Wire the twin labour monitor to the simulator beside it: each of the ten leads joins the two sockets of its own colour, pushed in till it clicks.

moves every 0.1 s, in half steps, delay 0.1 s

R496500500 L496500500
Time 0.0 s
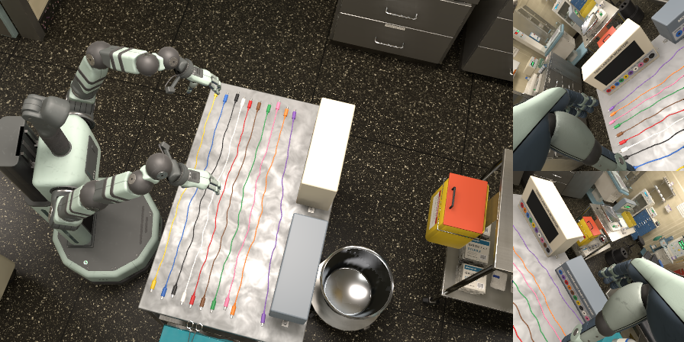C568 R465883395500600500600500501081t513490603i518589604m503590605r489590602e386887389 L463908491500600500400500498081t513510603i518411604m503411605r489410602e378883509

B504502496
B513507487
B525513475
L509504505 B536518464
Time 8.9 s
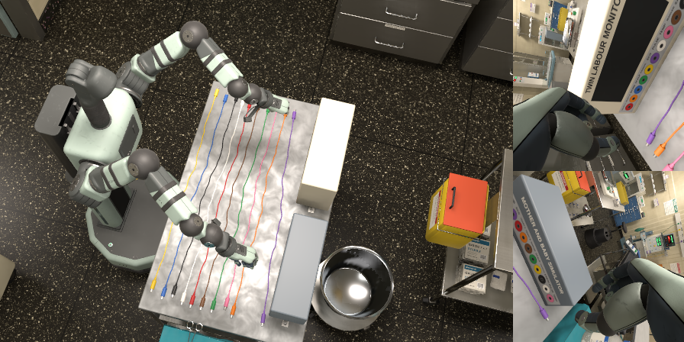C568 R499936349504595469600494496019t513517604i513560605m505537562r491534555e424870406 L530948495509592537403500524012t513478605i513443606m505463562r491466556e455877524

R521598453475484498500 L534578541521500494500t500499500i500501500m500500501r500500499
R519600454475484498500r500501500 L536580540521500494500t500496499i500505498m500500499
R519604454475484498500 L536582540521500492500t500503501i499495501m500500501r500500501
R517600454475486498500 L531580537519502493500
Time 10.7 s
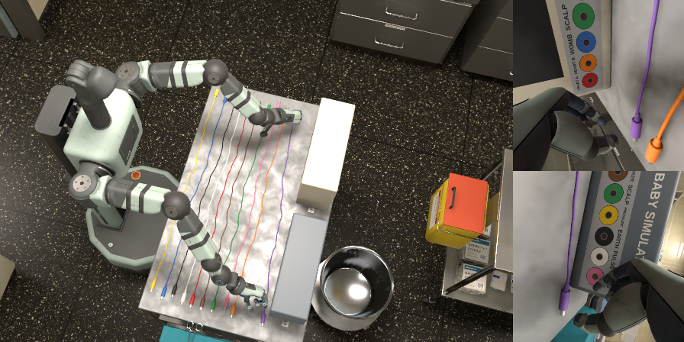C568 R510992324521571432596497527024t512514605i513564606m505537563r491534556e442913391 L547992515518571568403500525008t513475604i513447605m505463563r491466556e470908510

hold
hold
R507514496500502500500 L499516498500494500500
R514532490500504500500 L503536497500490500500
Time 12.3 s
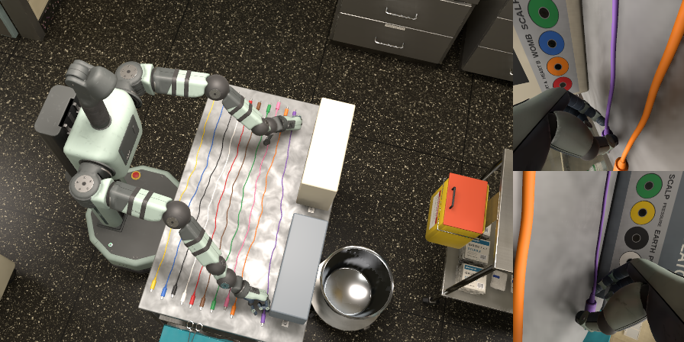C568 R513999322518571432597498523017t512518605i513559605m505537563r491534556e442924387 L548999514511571570401500516008t513476604i513447605m505463563r491466556e471922503

Rt501502500i500498500
Rt501504499i501496499m500500498r500500498
Rt501504499i501496499m500500497
Ri500496499r500500497
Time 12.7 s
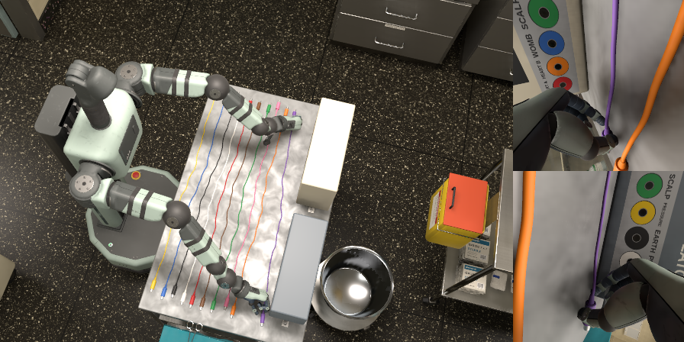C568 R513999322517571432597498523011t512522605i513555605m505537562r491534555e442924387 L548999514511571570401500516008t513476604i513446605m505463563r491466556e471922503

Rm500500497
Rr500500498 Li500499501
Rt500501500
Rt500499501i500503501m500499503r500500503
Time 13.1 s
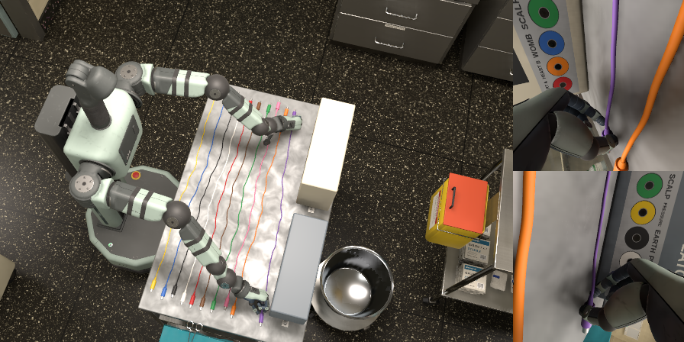C568 R513999322517571432597498523006t513525604i513551604m505537559r491534553e442924387 L548999514511571570401500516008t513476604i513446605m505463563r491466556e471922503

R498498501 L496500501
hold
R496498501500504500500r500500501
R493498504500510500500m500501501 Li500499499
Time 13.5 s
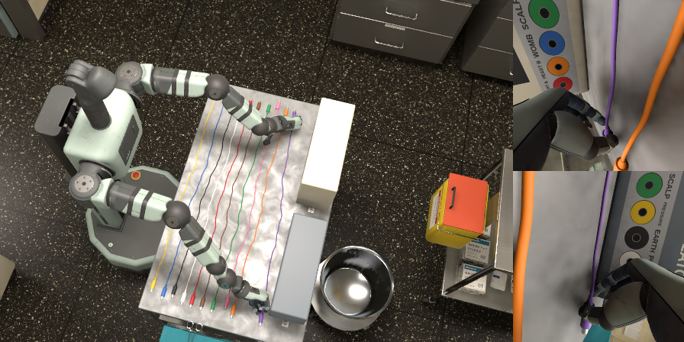C568 R513999322517571432597498523008t513525605i513554605m505536561r491534555e442924387 L548999514511571570401500516008t513476604i513446606m505463563r491466556e471922503

R491498506498520501500
R491498506499528502500
R493498506501530502500 Li499499500
R495498503501528502500 Lt500499500i500499500
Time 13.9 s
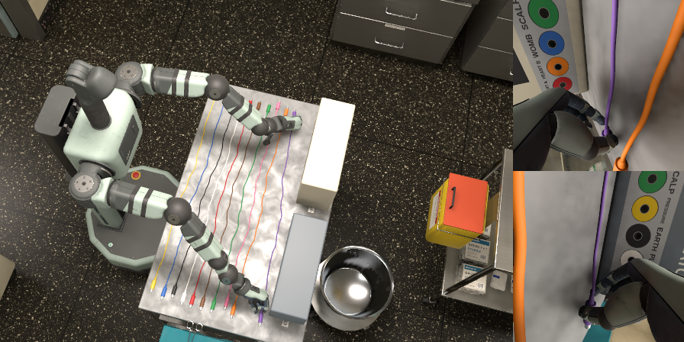C568 R511999323508571430599499510008t512525605i513554605m505537562r491534555e442924390 L548999514511571570401500516009t513476604i513445605m505463563r491466556e471922503

R495498503500520500500 Lt500497500i500502500m500500498r500500498
R497498503500510500500 Lm500500497
Lt501497499r500500497
Li501503499m500500497
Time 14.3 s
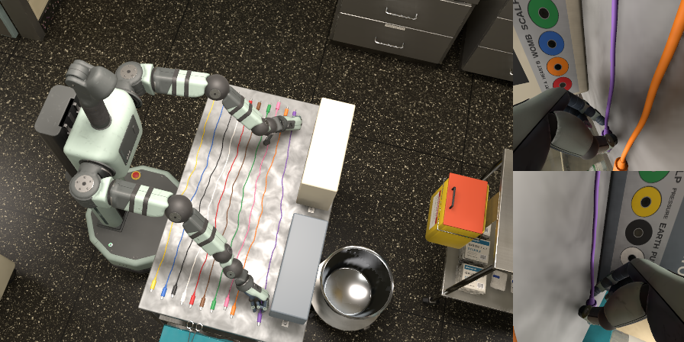C568 R510999323497571430600500495008t513524605i513554605m505537562r491534555e443924392 L548999514511571570401500516007t512474604i513446605m505463561r491466554e471922503

Rt500505500i500497500 Lt500498499r500499498
Rt500506500i500495500
Rt500506500i500495500 Lt500499500
Rt500506500i500494500 Li500501500
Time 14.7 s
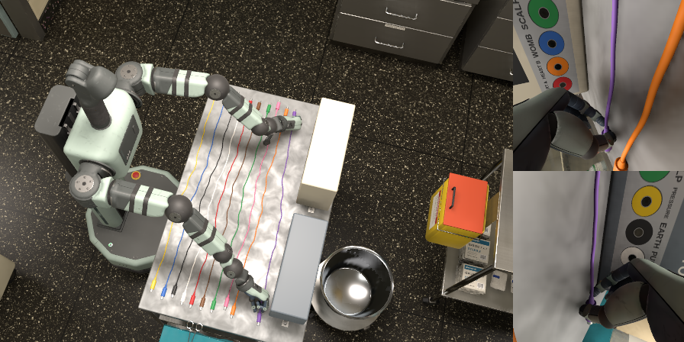C568 R510999323497571430600500495005t513527605i513552606m505537562r491534555e443925392 L548999514511571570401500516003t513472603i513448604m505463559r491466552e471922503

Rt500506500i501494500
Rt500506500i501494500
Rt501504498i501496498
Rt501508498i501492498m500500498r500500498
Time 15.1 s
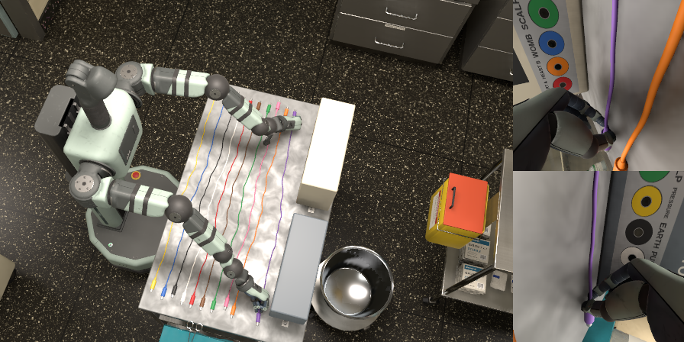C568 R510999323497571430600500495000t512532606i513548606m505537562r491534555e443925392 L548999514511571570401500516003t513471603i513448604m505463559r491465552e471922503

Rt501509498m500500497
Ri501492498r500500497
Rm500500498
hold
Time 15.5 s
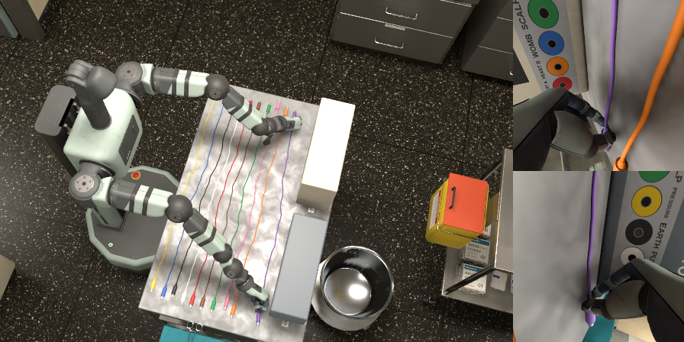C568 R510999323497571430600500495000t512533606i513547607m505537560r491534553e443925392 L548999514511571570401500516003t513471603i513448604m505463559r491465552e471922503

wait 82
Rm500500499 L498498501
Rt501505498i501495498m500499500 L498496501
Rt500498499i500501499m500500502r500500502
R498498499t500493499i499506499m500500504r500500503 L496496501
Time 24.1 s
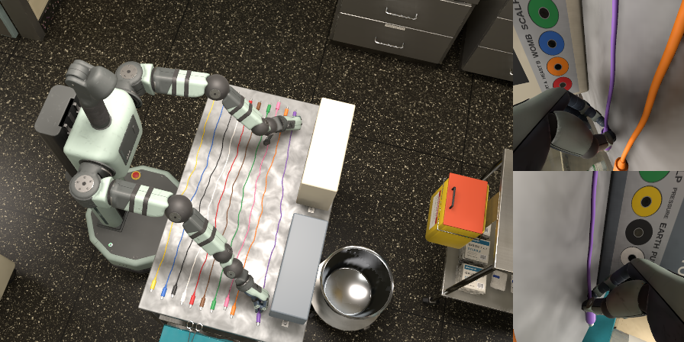C568 R510999323497571430600500495000t512533606i513548606m505537559r491534552e443925392 L548999514511571570401500516003t513471603i513449604m505463559r491465552e471922503

R497498497t500492499i499506499m500500503
R497498497t500492499i499506499r500500502 Lt500502501i499498501m500500504r500501504
R497498497t500496500 Lt500499501i500501501
Ri500501500 Lt500498501i500502501
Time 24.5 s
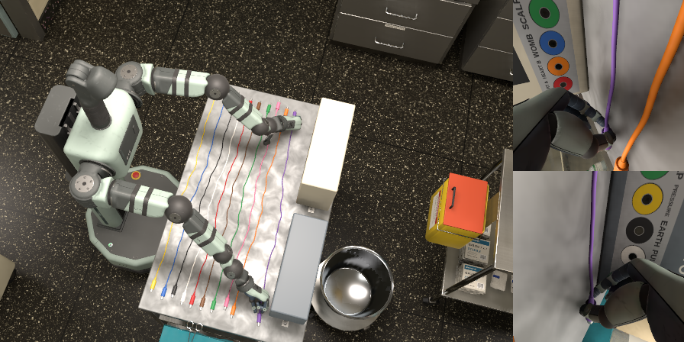C568 R510999322497571430600500495006t512526605i513553605m505537562r491534555e443925391 L548999514511571570401500516003t513471604i513448605m505463559r492466552e471921503

Lt500496500i501504500r500500501
Rt500503500 Lt500496500i501505500
Rt500507499i500497500 Lt500495500i501505500
Ri500496500 Lt500498499i500503499
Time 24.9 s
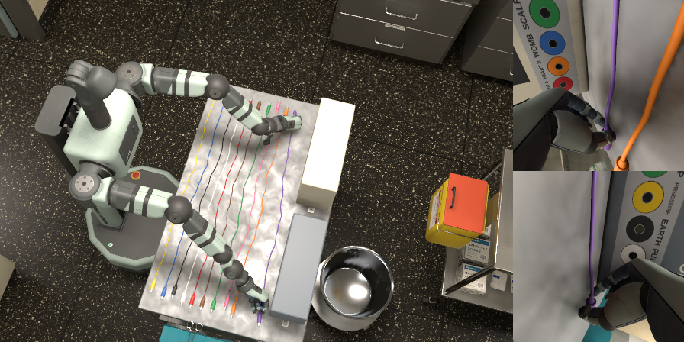C568 R510999322497571430600500495008t512524605i513554605m505537562r491534556e443925391 L548999514511571570401500516000t513469604i514450606m505463562r492466556e471921503

Rt500506500i500496500 Lt500497498i500503498m500500498r500500498
Ri500496500 Lt500494498i500506498m500500497
Rt500503500i500495500 Lr500500497
Rt500501500i500498500 Lm500500498
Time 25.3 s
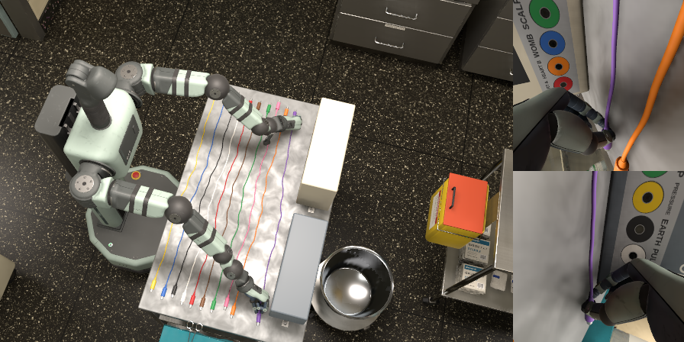C568 R510999322497571430600500495000t512531605i513550605m505536562r491534556e443925391 L548999514511571570401500516000t513469604i513452605m505463561r492466554e471921503

Rt500493500i499504500
R499498502t500491499i499506499
R499496504i499507499
Rt501497500i500503500
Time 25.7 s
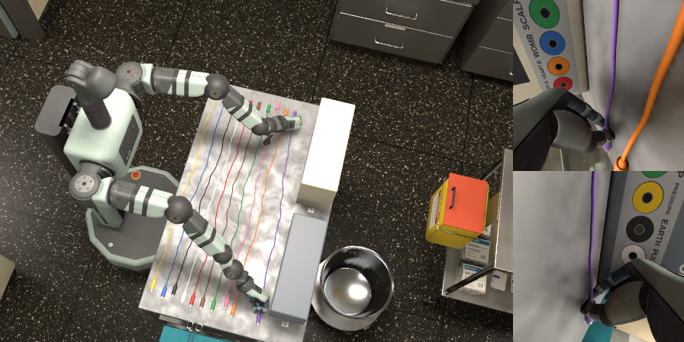C568 R510999322497571430600500495005t512527605i513552605m505536562r491534556e443925391 L548999514511571570401500516000t512468605i513452606m505463559r492466552e471921503

hold
R499498502t500501500i500501500
Rt500504500i500497500
Rt500506500i500495500
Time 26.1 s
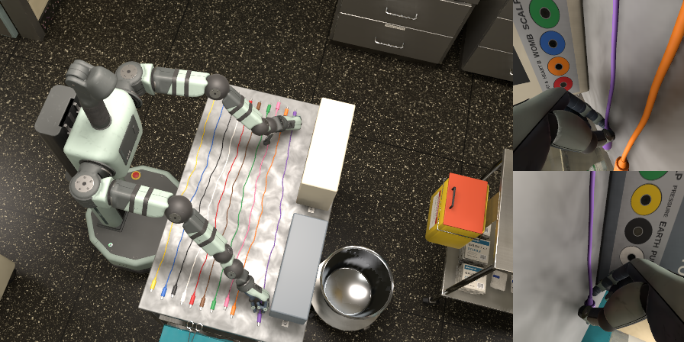C568 R511999323497571430600500495009t513524604i513555605m505536562r491534556e443925391 L548999514511571570401500516000t512468605i513452606m505463559r492466552e471921503

R496498501t500504500i500496500
Rt500504500i501495500
Rt500504500i501495500
Rt500504500
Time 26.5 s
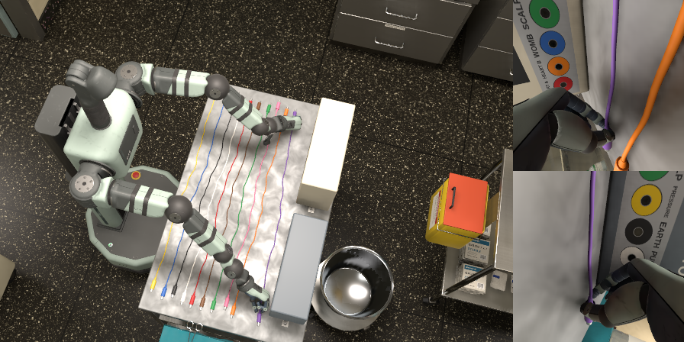C568 R511999323497571430600500495002t513529604i513550605m505536562r491534556e443925391 L548999514511571570401500516000t512468605i513452606m505463559r492466552e471921503

Rt499504500i500495500
Rt500501499i500498499
Rt500503499i500496499m500500499r500500499
Rm500500498r500500498 Lt502495499m500500499r500499499
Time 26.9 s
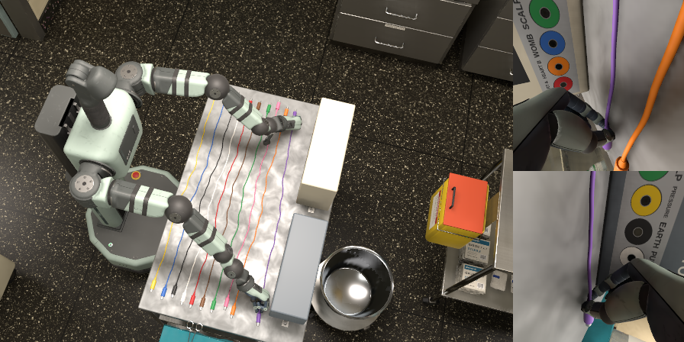C568 R511999323497571430600500495000t513531605i513547606m505536562r491534556e443925391 L548999514511571570401500516000t512468605i513452606m505463559r492466552e471921503

Rt501506499i501495499m500500497
Rt500505499r500500498
Rm500500498r500500498
hold
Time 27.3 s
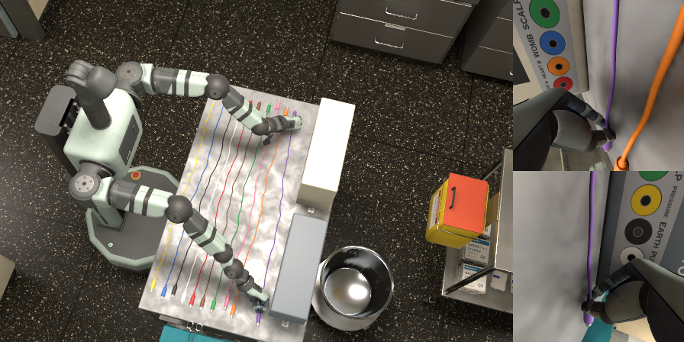C568 R511999323497571430600500495000t513531605i514547606m505537559r491534553e443925391 L548999514511571570401500516000t513468605i513452606m505463558r492465552e471921503

hold
R493488504500498500500 L496486499500504500500
R486474510500494500500 L495468495500512500500
R482458525500484500500 L491454488499526498500
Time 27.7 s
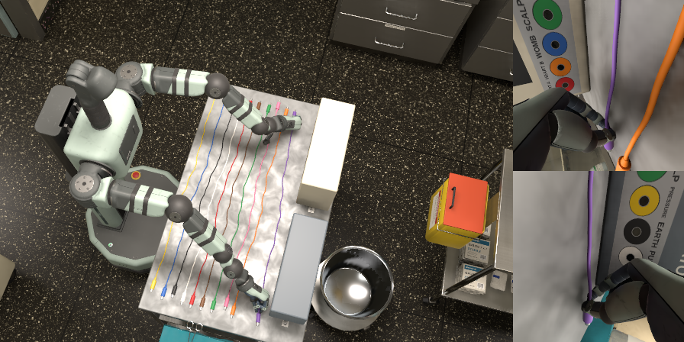C568 R510999323497571430600500497000t513531605i514547606m505537559r491534552e443924392 L548999514513571570402500518000t513468605i513452606m505463558r492465552e471920504

R476452544500472500500 L484450479499540498500
R474450565500462500500 L478452471500548500500
R475454577500456500500e494434531 L475456461500552500500
R481462584500454500500e486432510 L474464455500554500500t500495499
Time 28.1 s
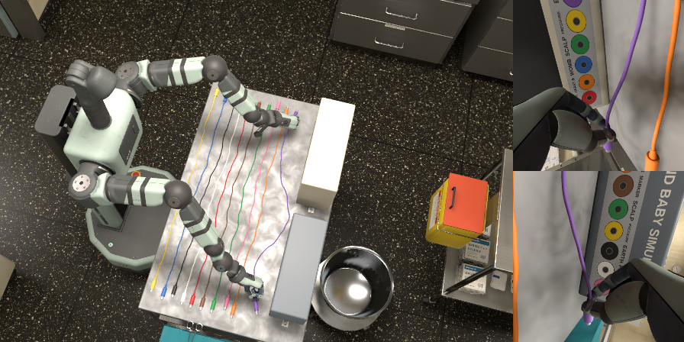C568 R506993334513571431598500518000t513531605i514547606m505537559r491534552e443910399 L545993509532571563411500546000t513468605i513452606m505463558r492465552e469905511

R486470588500452500500e483438490 L473470453500554500500
R491476591500452500500e486454493 L473474451500554500500
R494480593500452500500e487466491 L474478447500554500500
R498486596500452500500e492480494 L474484447498554501500
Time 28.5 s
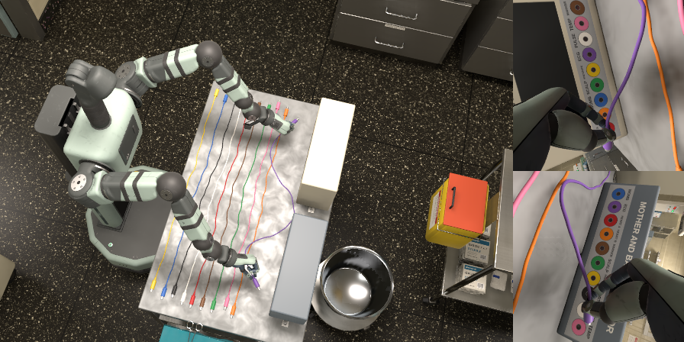C568 R505987353536570439586500551000t513531605i514547606m505537559r491534552e440897400 L541987498554570546435500576000t513469605i513452606m505463558r492465552e465893518

R502490593502452499500e497492495 L475488447498554501500
R508496593502452501500e499500488 L477492446499554498500
R511502590500452500500e503510489 L479500445499554498500
R519510586500452500500 L486508446498554501500
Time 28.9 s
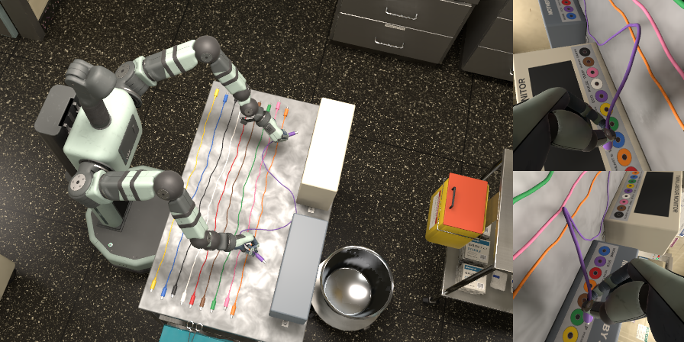C568 R506986373554571455564500577000t512531605i514547606m505537559r491534552e438893399 L536985486567570522469500595000t513469605i513452606m505463558r492465552e463891521

R524518583500452500500 L491514449498554501500
R531524568500456500500 L498522453500552500500
R533528553500462500500 L506526461500548500500
R531530531500474500500 L513528472500538500500
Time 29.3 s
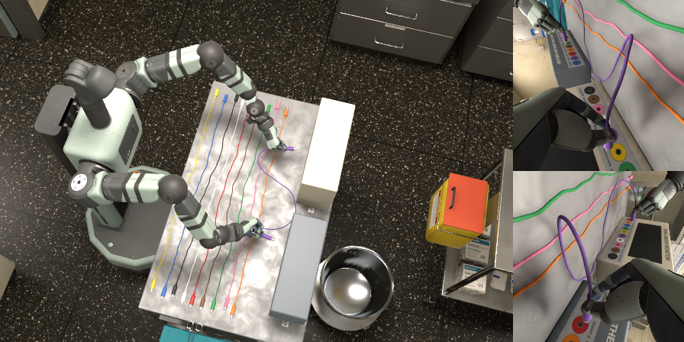C568 R513990390566571474536500593000t512531605i514547606m505537559r491534552e441900399 L535989475570571495507500600000t513469605i513452606m505463558r492465552e466897520

R525526516502482499500 L515528479500528500500t499494498
R519516507 L515518486498516499500
R515508502 L513506488
R510500499 L507500494500500500500
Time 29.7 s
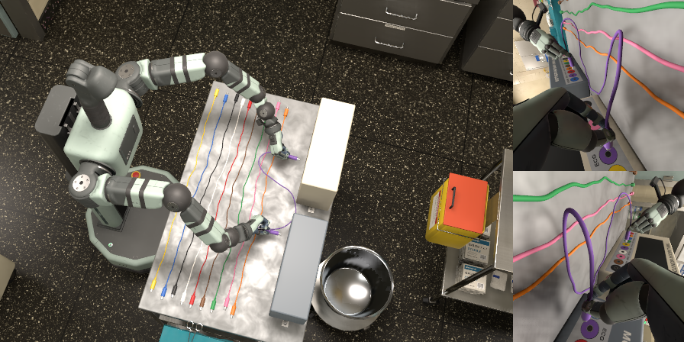C568 R518995394568571482525500597000t512531605i514547606m505537559r491534552e443909396 L539994471568571482525500597000t512468605i513452606m505463558r492465552e469909519

L501498498
hold
hold
hold
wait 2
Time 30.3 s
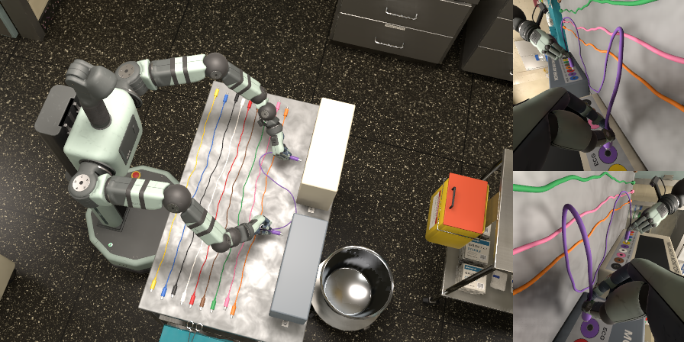C568 R520995394568571482525500597000t512531605i514547606m505537559r491534552e443910395 L540994470568571482525500597000t512468605i513452606m505463558r492465552e470911518

R496500499
hold
Lt502494498i501505499
R498498499
hold
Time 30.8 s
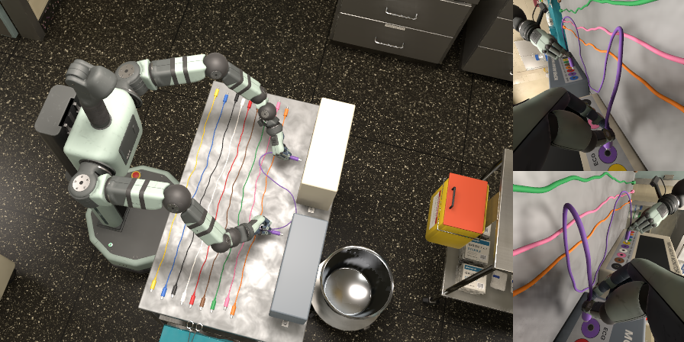C568 R520995394568571482525500597000t512531605i514547606m505537559r491534552e443910395 L540994470568571482525500597000t512468605i513452606m505463558r492465552e470911518

hold
hold
R496492501 L501496498
R496488501 L507496496
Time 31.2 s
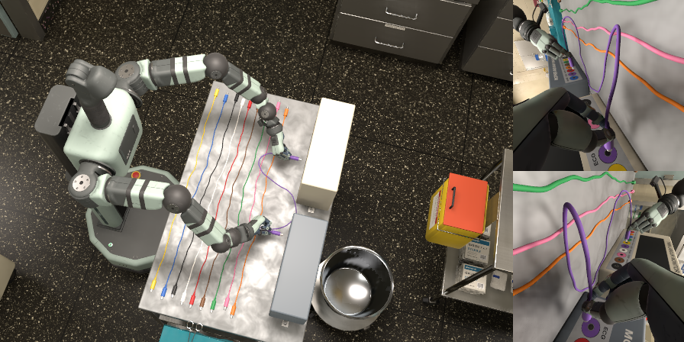C568 R520995393568571482525500597000t512531605i514547606m505537559r491534552e443910395 L540994470568571482525500597000t513468605i514452606m505463558r492465552e470911518

L511496495
R498496499 L511496495
L509496494
L507500494
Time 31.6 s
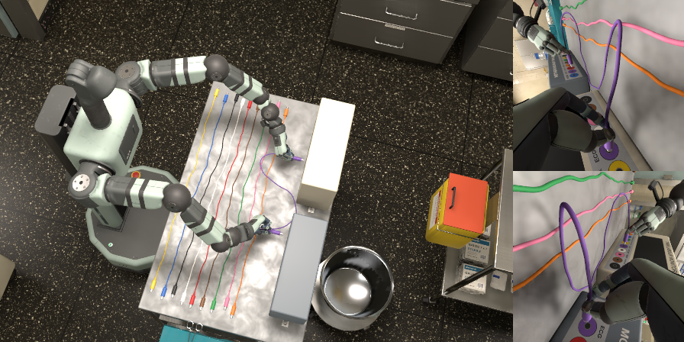C568 R520994393568571482525500597000t512531605i514547606m505537559r491534552e443909395 L543994469568571482525500597000t513468605i514452606m505463558r492465552e470912517

L505500497
L505498497
L507498496499500496500
R498498501 L509498496498500494500
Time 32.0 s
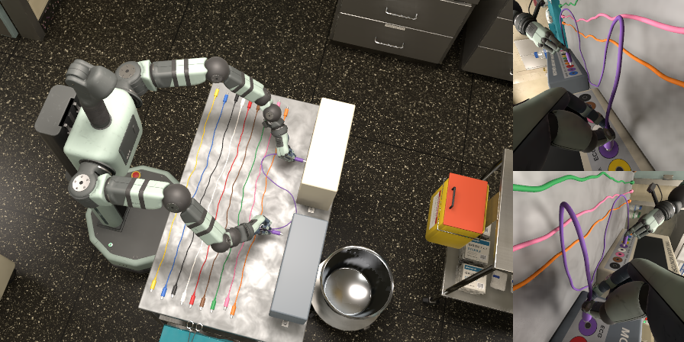C568 R520994393568571482525500597000t512531605i514547606m505537559r491534552e443909395 L545994468568571482525500597000t513468605i514452606m505463558r492465552e470914516

L508498498
Lt499495499
hold
hold
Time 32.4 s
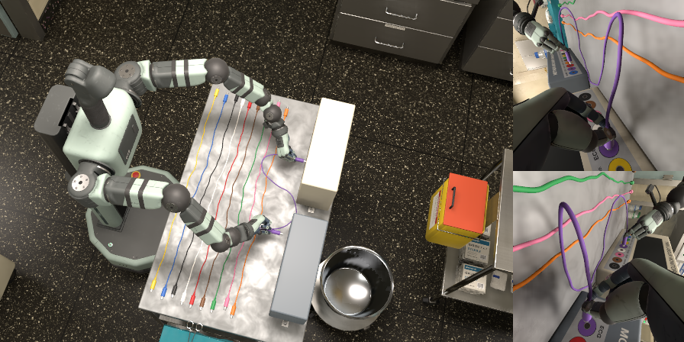C568 R519994394569571482525500597000t512531605i514547606m505537559r491534552e443909395 L545994468570569482525500597000t514468605i514452606m505463558r492465552e470916516

hold
R503498497
R509496494
R511496493
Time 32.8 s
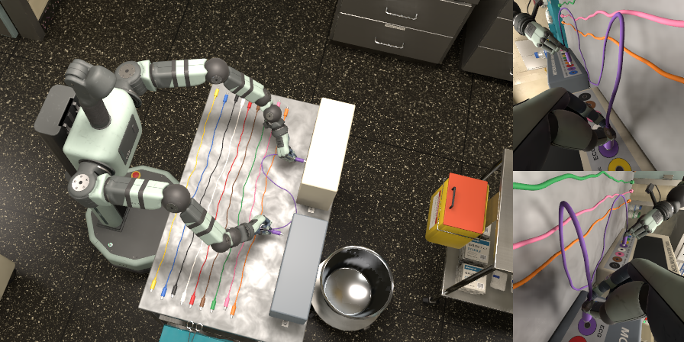C568 R520994393568571482525500597000t512531605i514547606m505537559r491534552e443910395 L545994468570570482525500597000t514468605i514452606m505463558r492465552e470916516

R511496495
R510498497
R508500498
R508500498
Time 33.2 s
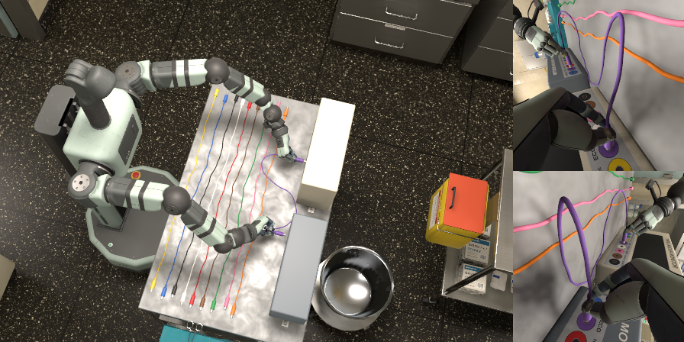C568 R522993392568571482525500597000t512531605i514547606m505537559r491534552e443911394 L545995468569570482525500597000t514468605i514452606m505463558r492465552e470916516

R508500498
R506502500499500496500
R506504498498502492500
R510506497497502490500
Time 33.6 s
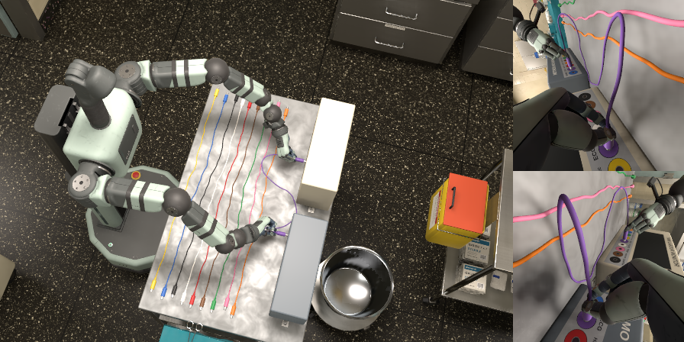C568 R524994392570570482525500597000t512531605i514547606m505537559r491534552e443913393 L545995468569570482525500597000t514468605i514452606m505463558r492465552e471916516

R512504497498502492500
R510504497498502494500
hold
hold
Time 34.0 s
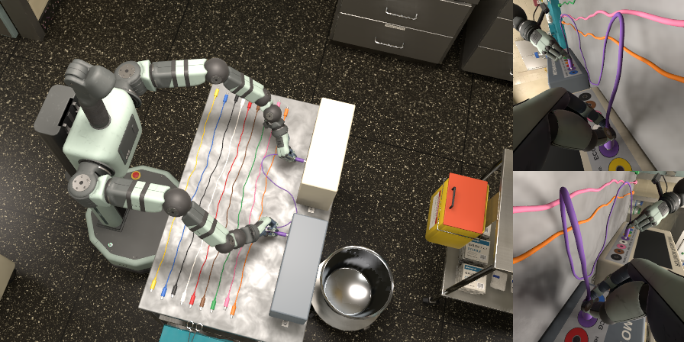C568 R526995392572566480527500596000t513531605i514547606m505537559r491534552e443915393 L545994468570569482525500597000t514468605i514452606m505463558r492465552e471916516

hold
R504498499t500507498i501493498m500500499r500501499 L509498496t498493497i501507497m500500499
R504500501m500500498 L513498494i501508497r500500499
R508500498r500501498 L517496495m500500498
R512500497 L520494497r500500498
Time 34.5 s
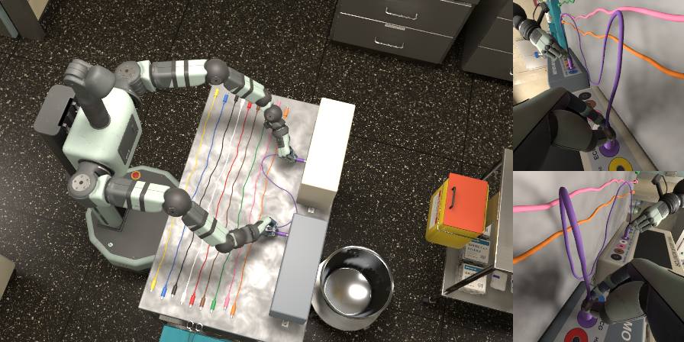C568 R526995392572566480527500596000t513531605i514546606m505537558r491535551e443915393 L546995467569570482525500597000t514468605i514452606m505463558r492465551e471917516

R517500493m500500499 L523494494
R521500492r500500499 L527494493
R522502490 L531496494t498493498
R526502489 L532498496
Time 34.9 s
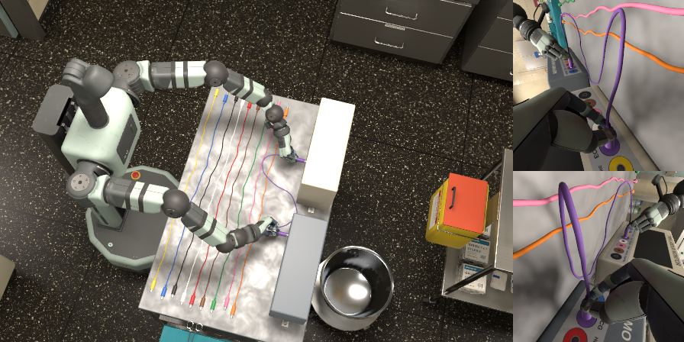C568 R527995392572566480527500596000t514531605i514546606m505537556r491535550e443917392 L547994467569570481526500597000t515468605i514453606m505463556r492465550e471920515

R524502489 L528496497
R526502487 L528496497
R524502488
hold
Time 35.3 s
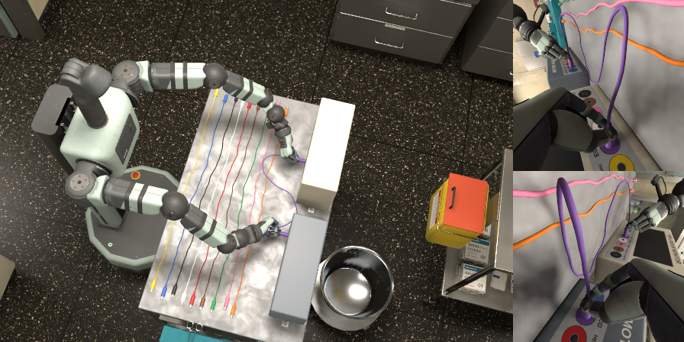C568 R528994392572567481526499597000t515531605i514546606m505537556r491535549e443919391 L548994467569570481526500596000t516469605i515453606m505463556r492465549e471923514

L528498497
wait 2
R514504492 L518498497
R505504497t498506498i500495498 L508500500t498494498i500506498
R501504498t500502499i500498499 L502500501t499498500i500502500
